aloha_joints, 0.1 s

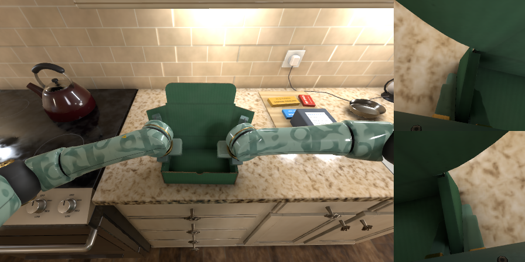R joints 81 33 -102 110 69 -88 115, 490 -120 21, 48 -1 -88, -2 -100 1, 9. L joints 60 29 -75 107 66 -103 104, 499 100 21, 47 -1 -88, -1 -100 1, 10. Torso joints 387. Base. Head 0 46. Camera 129 0 511, 70 0 -72, 0 -100 0
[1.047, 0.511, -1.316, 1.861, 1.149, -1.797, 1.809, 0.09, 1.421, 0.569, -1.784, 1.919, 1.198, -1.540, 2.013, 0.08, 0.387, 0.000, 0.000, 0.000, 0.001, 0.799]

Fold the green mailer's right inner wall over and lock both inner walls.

[1.041, 0.524, -1.318, 1.901, 1.105, -1.796, 1.825, 0.24, 1.420, 0.575, -1.781, 1.935, 1.168, -1.549, 2.032, 0.27, 0.387, 0.000, 0.000, 0.000, 0.001, 0.799]
